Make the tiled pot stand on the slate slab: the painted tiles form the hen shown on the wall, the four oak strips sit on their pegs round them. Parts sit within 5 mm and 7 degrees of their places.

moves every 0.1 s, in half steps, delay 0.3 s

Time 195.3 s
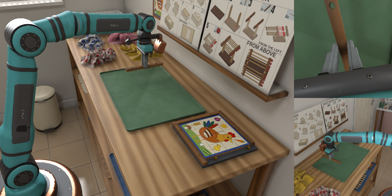C533 R499644547500600500462499592018

R586498334
R586498334
R586498334
R586498334498502499500
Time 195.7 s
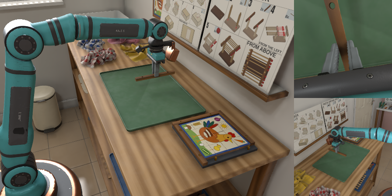C533 R513644521499600501462499592018

R585498336
R585498336
R584498336
R584498333
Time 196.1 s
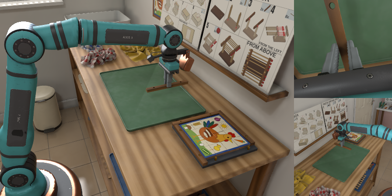C533 R528644491499600501462499593018

R586498334
R586498334
R585498336
R585498336498502499500
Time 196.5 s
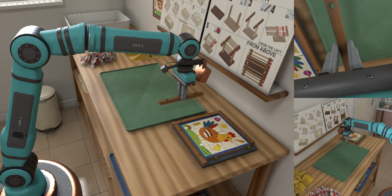C533 R540644469499600501463499593018

R585498336
R585498336
R584498336
R582500341
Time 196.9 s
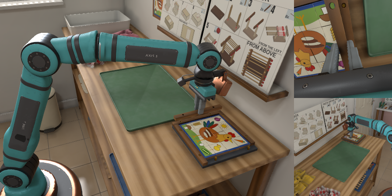C533 R554644443499600501463499593018

R573508357
R560518380
R542528414
R527532442
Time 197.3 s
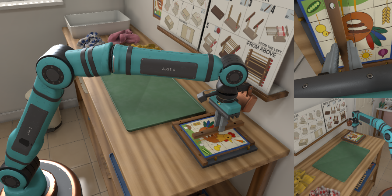C533 R568644417499600500464499593018

R514524469
hold
hold
hold
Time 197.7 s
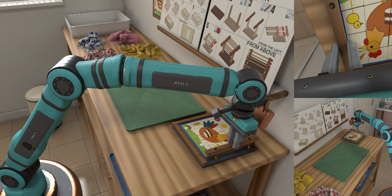C533 R575649403499600500464500593018

hold
hold
hold
R495496502
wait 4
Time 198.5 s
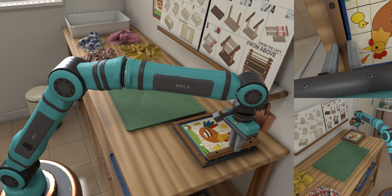C533 R576650402500600500464500593018

R497502501
R499506502
R499510502
hold
R497502501
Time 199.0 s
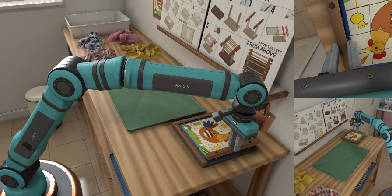C533 R575650402500600500464500593018

hold
hold
hold
R499498502
hold
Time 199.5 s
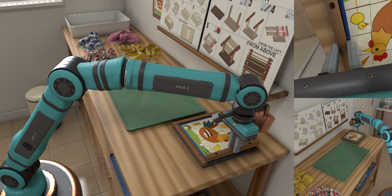C533 R576652402500600500464500593018

hold
R498496499
hold
hold
R498494499
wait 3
R496498499
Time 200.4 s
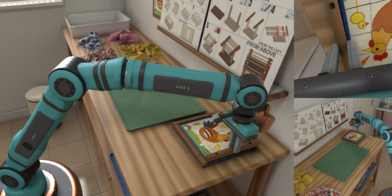C533 R576652402500600500464500593018

hold
R496502499
R497504501
R497510501
R497514501
R498514499
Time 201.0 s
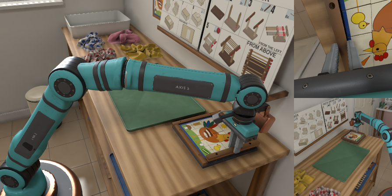C533 R576652402500600500464500593018

R498512499
hold
hold
hold
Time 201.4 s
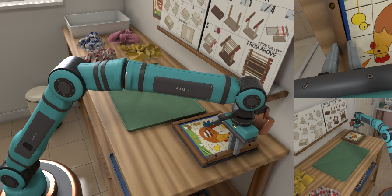C533 R576654402500600500463500593018

hold
R497498501501500498508
hold
hold
hold
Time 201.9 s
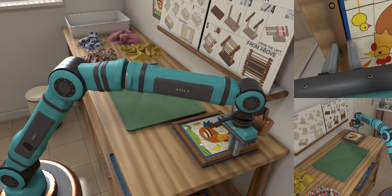C533 R576656402500600500463500593018

R498488499
R498472499
R494456504
R486448509
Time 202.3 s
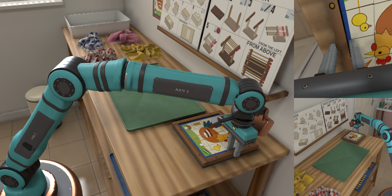C533 R576656402500600500464500593026

R473432524500500500540
R457406539500500500540
R443380551500500500532
R433364560
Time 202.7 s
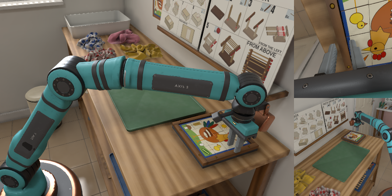C533 R575650403500600500463500593027

R433360562
R432360564
R437368557
R443384551
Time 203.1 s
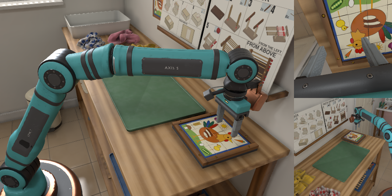C533 R567632411500600500463500593070

R455410538
R467436528
R480460518
hold
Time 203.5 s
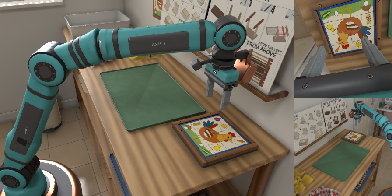C533 R558612420500600500463500593070

hold
hold
hold
hold
